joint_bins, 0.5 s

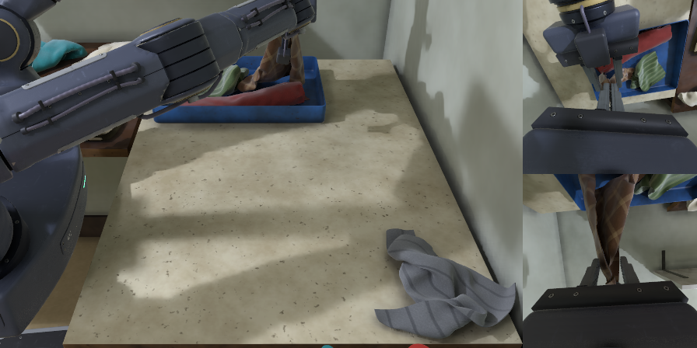R joints -28 89 46 30 -6 35 -64, 575 398 217, 11 92 -37, -99 11 0, 38. L joints 9 38 -5 50 -17 88 55, 570 394 263, -1 0 -100, -92 38 1, 2. Torso joints 489. Base. Camera 398 -712 611, 9 80 -59, 99 -11 0

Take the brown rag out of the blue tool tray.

128 128 129 128 128 128 127 60 128 128 128 128 128 128 128 8 128 128 128 128
